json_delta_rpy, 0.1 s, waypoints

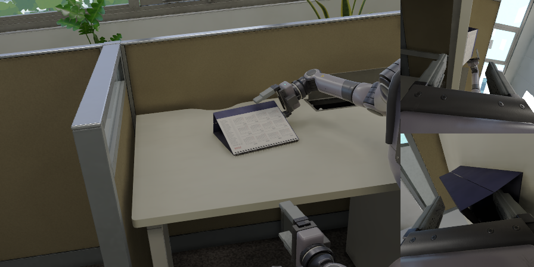R 246 -736 59, 91 14 -40, -40 -6 -92, 93. L 335 -202 7, 15 -99 -1, -1 -1 100, 76. Camera 581 556 618, -8 -90 -43, -99 12 -8

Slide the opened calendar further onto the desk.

{"right": {"position": {"x": -5.5, "y": -11.4, "z": -1.9}, "rotation": {"roll": -0.3, "pitch": 0.3, "yaw": -0.4}, "grip": 1.00}, "left": {"position": {"x": 0.1, "y": -0.2, "z": -0.2}, "rotation": {"roll": -0.1, "pitch": -0.1, "yaw": -0.2}}}
